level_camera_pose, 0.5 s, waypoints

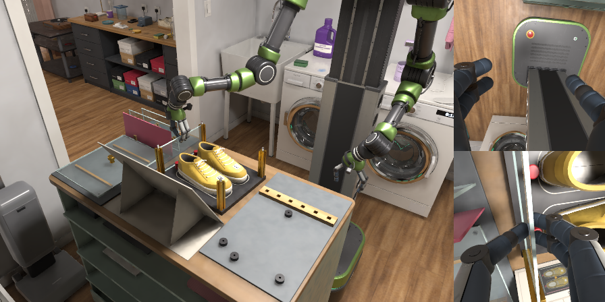R -191 757 1243, 14 98 -10, 75 -18 -63, 0, tips 0 -8 145, 12 8 147, -12 9 146. L 512 921 1143, 1 100 0, -81 0 59, 83, tips 0 51 145, 12 -49 147, -12 -50 146. Base. Camera 1748, 0 55 83, 100 0 0
R452689561514598490575482437000t500500500i500500500m500500500 L628730536501600500419500559083t500500500i500500500m500500500 B500500500

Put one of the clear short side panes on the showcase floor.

R452686561515598490575482437020t500488500i500510500m500510500 L628730536501600500419500559084
